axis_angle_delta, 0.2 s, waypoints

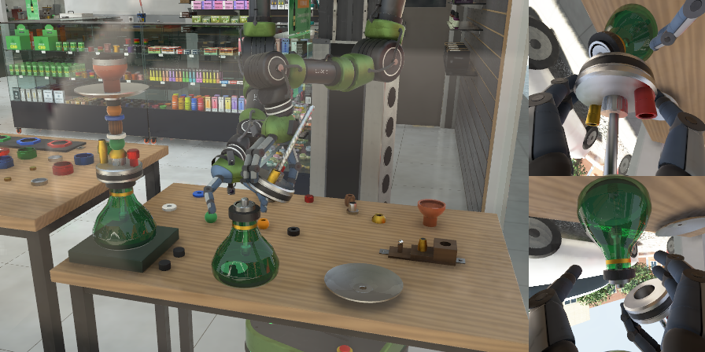R 542 34 835, 60 65 -47, -74 68 0, 101, tips 0 -60 145, 12 58 146, -12 58 146. L 544 126 910, 47 10 -88, -86 28 -42, 96, tips 0 55 145, 12 -57 147, -12 -58 147. Base. Camera 1451 727 1277, -79 -54 -31, -56 83 0

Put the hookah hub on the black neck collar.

right position: 0.0 0.0 0.0; rotation: -0.54 0.84 0.00 0.5; thumb: 0.0 0.0 0.0; index: 0.0 0.0 0.0; middle: 0.0 -0.1 0.0
left position: 1.8 -1.3 0.5; rotation: 0.31 0.15 -0.94 17.6; gripper: 8.1; thumb: 0.0 -1.8 0.0; index: 0.0 1.6 0.1; middle: 0.0 1.5 0.1
base: 0.1 0.0 0.0
